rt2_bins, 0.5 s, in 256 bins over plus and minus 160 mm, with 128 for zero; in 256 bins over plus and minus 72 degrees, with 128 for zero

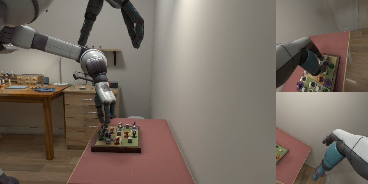R 653 -234 1214, 0 0 -100, 100 0 0, 119, tips 21 -14 152, 30 130 154, 6 130 155. L 594 38 889, -3 5 -100, -65 76 6, 9, tips 21 -37 153, 23 -79 155, 8 -54 93. Base. Camera 726 -764 1181, 1 98 -19, 100 -1 3

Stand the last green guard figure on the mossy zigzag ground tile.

0 128 128 128 128 128 128 0 128 128 128 128 128 128 128 128 128 187 167 162 125 126 127 183 128 141 128 127 115 128 128 128 128 128 128 128
